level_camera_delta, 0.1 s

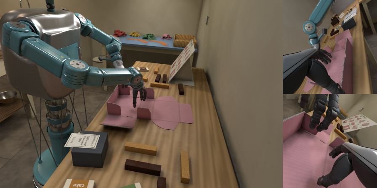R 13 539 947, 0 100 -2, 45 2 89, 79, tips 15 2 124, 21 96 125, 4 97 125. L -100 473 1038, 8 99 -11, -53 14 84, 91, tips 15 12 123, 21 -92 125, 4 -97 126. Base. Camera 576, 2 46 89, 100 -5 0

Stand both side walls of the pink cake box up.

R481465466500489501479t500510500i500488500m500488500 L510484526500530501490t501500500i500511500m500511500 B500500500
